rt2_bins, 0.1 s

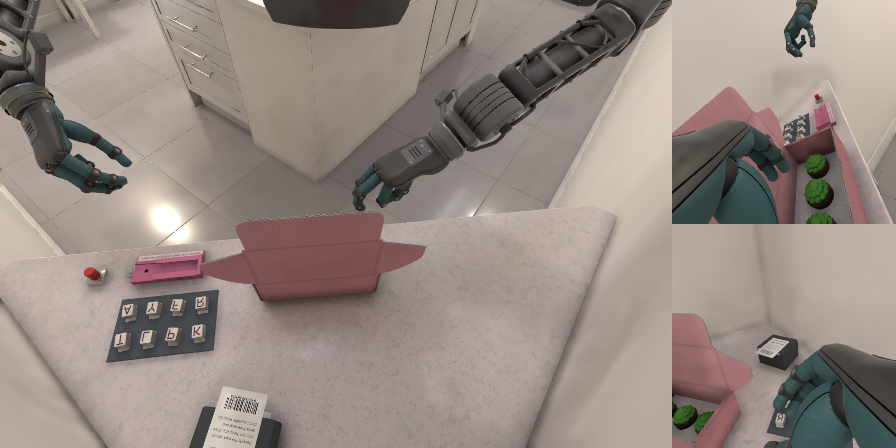R 501 -351 253, -9 61 -78, 99 14 0, 30, tips 15 24 124, 24 69 125, 7 69 125, -10 40 66. L 497 98 193, 8 -23 -97, -42 88 -24, 66, tips 15 -6 124, 24 -88 125, 7 -87 125, -10 -40 66. Base. Camera 870 33 666, -55 -2 -83, -4 100 0

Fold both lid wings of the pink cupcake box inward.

0 128 128 128 128 128 128 175 128 128 128 128 128 128 128 128 128 128 128 128 127 131 129 128 127 116 77 128 128 128 128 128 128 128 128 128 128 128 128 128 128 128
